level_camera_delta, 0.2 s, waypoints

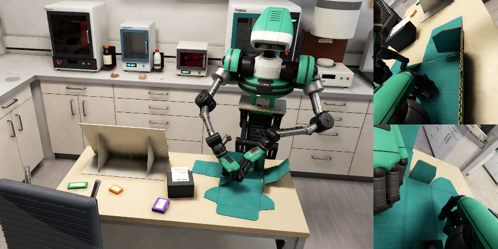R 251 948 1303, 5 100 -3, 75 -6 -66, 29, tips 16 16 107, 16 77 107, 6 44 74, -10 40 66, -22 39 59. L 349 962 1422, 0 100 0, 95 0 33, 64, tips 15 -7 124, 21 -87 125, 4 -84 124, -13 -88 121, -27 -89 109. Base. Camera 1818, 1 45 89, 100 -3 0

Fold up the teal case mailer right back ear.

R512519496500500500499t500500500i500500500m500499499r500500500l500500500 L505519502501500498499t500497501i500502501m500498501r500500500l500500500 B500500500
